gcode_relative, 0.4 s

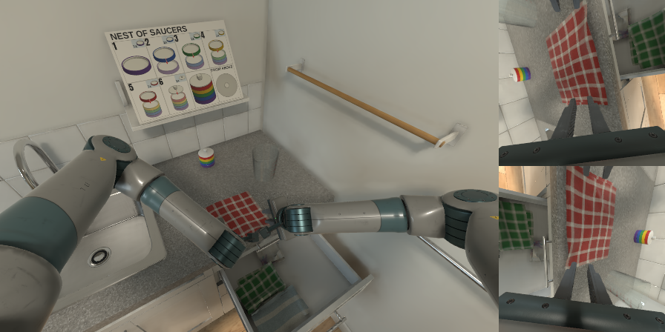R 628 32 980, 53 35 -77, 65 42 63, 26. L 518 201 980, 53 36 -77, -64 -42 -64, 26. Base. Head 10 42. Camera 139 13 1671, 73 13 -67, 17 -99 0

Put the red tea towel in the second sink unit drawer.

T1 G91 G1 X-8.3 Y14.4 Z6.1 A-2.2 B6.9 C-14.0 S29.7
T2 G91 G1 X36.1 Y15.4 Z6.8 A-2.3 B7.2 C-13.7 S28.9
